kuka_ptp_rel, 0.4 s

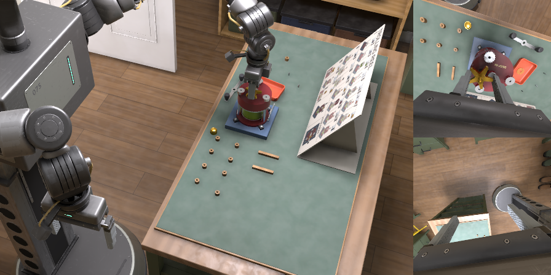R joints 158 38 -140 107 -78 46 -135, 441 -371 458, 0 0 -100, -99 -10 0, 110. L joints 112 46 -130 88 -67 16 -47, 552 434 180, 0 0 -100, -6 100 0, 47. Torso joints 846. Base. Camera 868 -813 1418, -23 61 -76, 93 37 2

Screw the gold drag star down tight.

L: PTP_REL {A1 -0.64, A2 -0.36, A3 0.88, A4 -0.87, A5 -0.70, A6 0.02, A7 -50.04}
L: GRIP(36.7)
